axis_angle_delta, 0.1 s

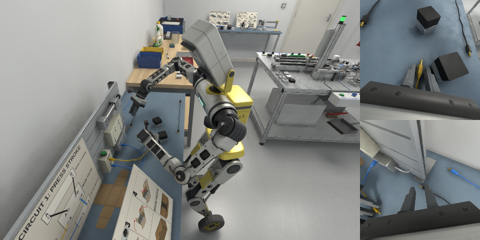R 480 -294 109, 54 29 -79, 48 -88 0, 23. L 364 -122 16, -22 -63 -74, -95 32 0, 24. Base. Camera 374 718 834, -17 -76 -62, -98 20 2

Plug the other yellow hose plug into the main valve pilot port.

right position: 0.0 0.0 0.0
left gripper: 0.0
base: 0.0 0.0 0.0
